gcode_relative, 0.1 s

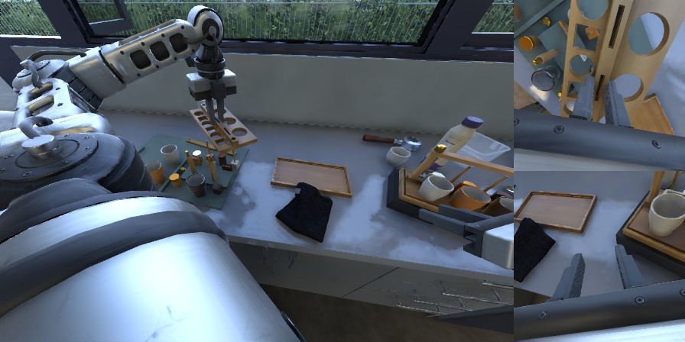R 502 -53 123, 40 71 -58, 87 -49 0, 41. L 320 481 192, -3 6 -100, 98 -17 -4, 15. Base. Head 48 45. Camera 95 60 439, 48 52 -71, 74 -67 0

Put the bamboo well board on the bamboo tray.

T2 G91 G1 X14.1 Y-19.3 Z-0.7 A-0.2 B-0.3 C3.2 S6.3
